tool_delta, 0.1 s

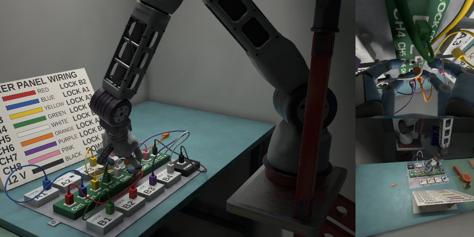R -146 490 1064, 5 85 53, -89 -20 40, 46, tips 18 -30 130, 18 31 129, -18 20 147, -18 -7 141. Base. Camera 533, 0 31 95, 100 -1 0

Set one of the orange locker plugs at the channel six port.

R504498507500500500501t500501500i500500500m500486494r500510495 B500500500
